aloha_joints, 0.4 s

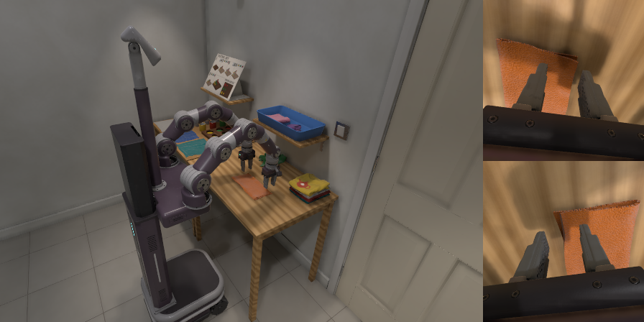R joints -8 50 10 78 3 41 -84, 542 -110 61, 1 4 -100, -100 0 -1, 43. L joints -9 44 20 74 3 41 -84, 530 107 62, 0 -4 -100, 100 -1 0, 43. Torso joints 648. Base. Camera -300 -1074 951, 48 72 -50, 84 -55 2
[-0.158, 0.759, 0.356, 1.297, 0.052, 0.723, -1.457, 0.46, -0.146, 0.868, 0.175, 1.366, 0.054, 0.717, -1.465, 0.46, 0.648, 0.000, 0.000, 0.000]

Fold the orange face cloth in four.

[-0.159, 0.756, 0.352, 1.296, 0.051, 0.735, -1.455, 0.46, -0.146, 0.863, 0.171, 1.365, 0.053, 0.731, -1.465, 0.46, 0.648, 0.000, 0.000, 0.000]
